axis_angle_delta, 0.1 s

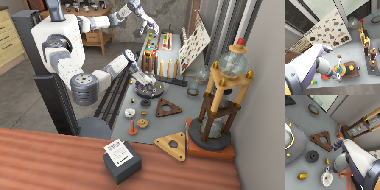R 503 -273 117, -4 -10 -99, 92 -38 0, 72, tips 15 3 125, 24 90 126, 6 90 125, -10 41 66, -22 39 59. L 583 227 284, 0 0 -100, -100 0 0, 96, tips 15 12 123, 23 -106 124, 6 -106 125, -10 -40 66, -21 -39 60. Base. Camera 425 -1056 710, 7 79 -61, 100 -9 0

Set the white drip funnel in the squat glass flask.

right position: -4.4 -2.6 -2.2; rotation: 0.26 -0.13 -0.96 9.4; gripper: 7.2; thumb: 0.0 0.0 0.0; index: 0.0 0.0 0.0; middle: 0.0 0.0 0.0; ring: 0.0 0.0 -0.1; little: 0.0 0.0 -0.1
left position: 0.0 0.0 0.0; rotation: 0.86 0.49 0.15 0.1; thumb: 0.0 0.0 0.0; index: -0.1 0.0 0.0; middle: 0.0 0.0 0.0; ring: 0.0 0.0 0.0; little: 0.0 0.0 0.0
base: 0.0 0.0 0.0
